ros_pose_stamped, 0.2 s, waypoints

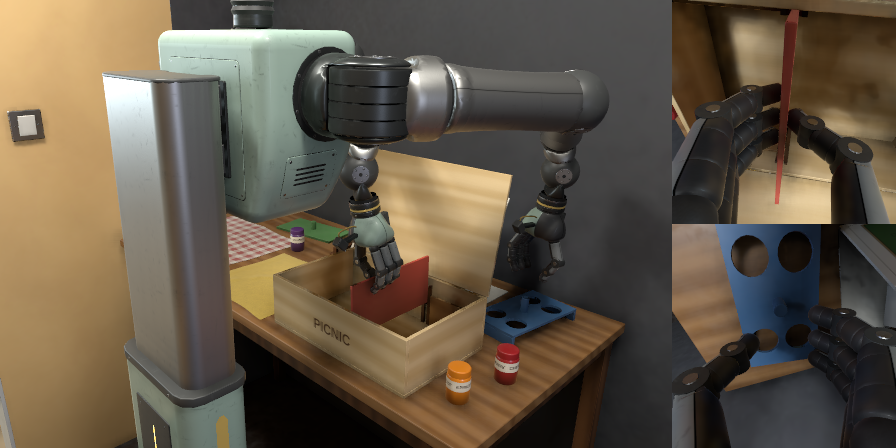R 644 -211 938, -1 14 -99, 16 98 13, 43, tips 0 -32 145, 23 30 147, 0 30 147, -23 30 147. L 295 -58 966, 14 -12 -98, 2 99 -12, 1, tips 0 10 144, 23 -9 146, 0 -9 146, -23 -8 146. Base. Camera -472 -757 1437, 65 69 -32, 73 -68 0
right_pose: {position: {x: 0.6440, y: -0.2111, z: 0.9377}, orientation: {x: -0.081, y: -0.994, z: -0.067, w: 0.012}}
right_gripper: {position: 0.0434}
right_thumb: {thumb_x: 0.0000, thumb_y: -0.0315, thumb_z: 0.1449}
right_index: {index_x: 0.0230, index_y: 0.0296, index_z: 0.1468}
right_middle: {middle_x: 0.0000, middle_y: 0.0295, middle_z: 0.1468}
right_ring: {ring_x: -0.0230, ring_y: 0.0296, ring_z: 0.1468}
left_pose: {position: {x: 0.2955, y: -0.0579, z: 0.9657}, orientation: {x: 0.006, y: 0.996, z: -0.060, w: 0.072}}
left_gripper: {position: 0.0013}
left_thumb: {thumb_x: 0.0000, thumb_y: 0.0103, thumb_z: 0.1438}
left_index: {index_x: 0.0230, index_y: -0.0085, index_z: 0.1464}
left_middle: {middle_x: 0.0000, middle_y: -0.0087, middle_z: 0.1463}
left_ring: {ring_x: -0.0230, ring_y: -0.0085, ring_z: 0.1458}
base: {forward: 0.0000, left: 0.0000, turn_left: 0.000}

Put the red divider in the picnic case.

right_pose: {position: {x: 0.6438, y: -0.2109, z: 0.9378}, orientation: {x: -0.081, y: -0.994, z: -0.067, w: 0.012}}
right_gripper: {position: 0.0436}
right_thumb: {thumb_x: 0.0000, thumb_y: -0.0322, thumb_z: 0.1449}
right_index: {index_x: 0.0230, index_y: 0.0299, index_z: 0.1469}
right_middle: {middle_x: 0.0000, middle_y: 0.0299, middle_z: 0.1469}
right_ring: {ring_x: -0.0230, ring_y: 0.0299, ring_z: 0.1469}
left_pose: {position: {x: 0.2947, y: -0.0569, z: 0.9450}, orientation: {x: 0.006, y: 0.995, z: -0.059, w: 0.076}}
left_gripper: {position: 0.0005}
left_thumb: {thumb_x: 0.0000, thumb_y: 0.0000, thumb_z: 0.1395}
left_index: {index_x: 0.0230, index_y: -0.0008, index_z: 0.1434}
left_middle: {middle_x: 0.0000, middle_y: -0.0028, middle_z: 0.1440}
left_ring: {ring_x: -0.0230, ring_y: -0.0012, ring_z: 0.1424}
